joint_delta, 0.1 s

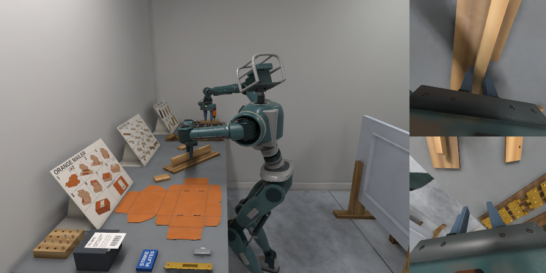R joints 129 50 -124 95 -66 86 134, 470 -290 219, 0 -1 -100, 99 -12 0, 40. L joints 85 19 -92 89 -96 87 -42, 472 41 54, 1 1 -100, 93 -37 0, 19. Torso joints 356. Base. Camera -249 1439 656, 38 -88 -29, -92 -39 -3

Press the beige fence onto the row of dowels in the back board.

R500499500498501501499500 L495499496500495494502522 B500500500
